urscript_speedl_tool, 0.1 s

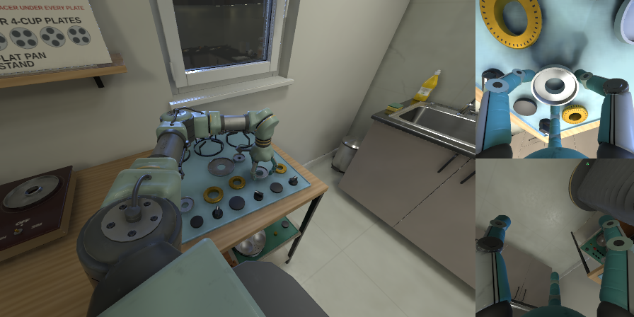R 451 256 -128, 0 100 0, -64 0 77, 142, tips 0 -82 147, 71 41 147, -71 41 147. L 92 524 530, 0 100 0, -43 0 90, 69, tips 0 43 146, 37 -22 146, -37 -21 146. Base. Head 50 40. Camera 559, 0 65 76, 100 0 0

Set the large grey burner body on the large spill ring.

speedl(in_tool([0.000, 0.000, 0.000, 0.00, 0.00, 0.00]), a=5) # right
rq_move(0) # right
set_thumb([0.000, 0.000, 0.000]) # right
set_index([0.000, 0.000, 0.000]) # right
set_middle([0.000, 0.000, 0.000]) # right
speedl(in_tool([0.137, 0.191, -0.103, -0.10, 0.01, -0.22]), a=5) # left
rq_move(157) # left
set_thumb([0.000, 0.000, 0.000]) # left
set_index([0.007, 0.011, 0.007]) # left
set_middle([0.000, 0.000, 0.000]) # left
set_base([0.000, 0.000, 0.00])
set_head([0.00, 0.00])
